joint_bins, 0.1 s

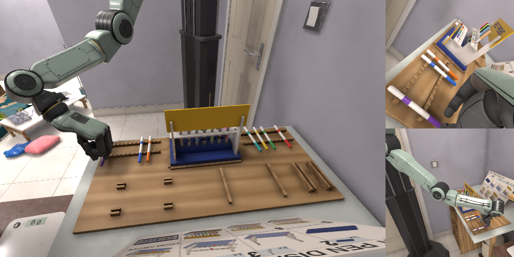R joints -32 40 42 35 -94 -125, 511 409 63, 10 15 -98, -89 46 -2, 3, tips 19 40 148, 21 73 151, 7 52 89, -13 48 80. Torso joints 788. Base. Camera 453 913 489, -39 -68 -62, -86 51 -1

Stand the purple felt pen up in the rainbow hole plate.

128 128 126 127 130 128 7 128 128 128 128 128 128 128 128 128 128 128 128 128 128 128 128
